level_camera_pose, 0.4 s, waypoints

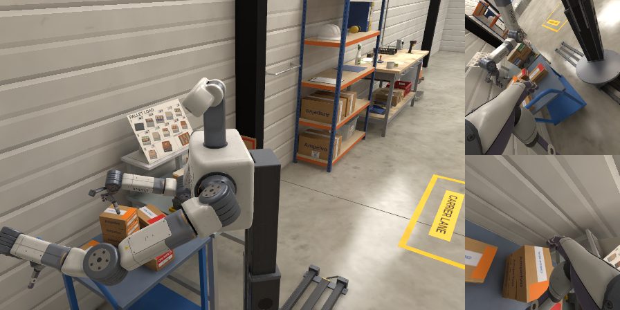R -586 973 1558, 8 99 10, -65 -2 76, 96, tips 14 -27 114, 21 121 114, 4 122 116, -13 123 112, -28 118 91. L -598 873 985, -11 99 6, -59 -2 -81, 96, tips 15 28 114, 21 -121 114, 4 -122 115, -13 -122 112, -28 -118 91. Base. Camera 1202, 0 41 91, 100 1 0
R354743639508599510435498576096t500500500i500500500m500500500r500500500l500500500 L351718496489599506441498419096t500500500i500500500m500500500r500500500l500500500 B500500500

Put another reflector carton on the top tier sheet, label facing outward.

R331767614508599509416501554096t501499499i500499500 Lt500499500
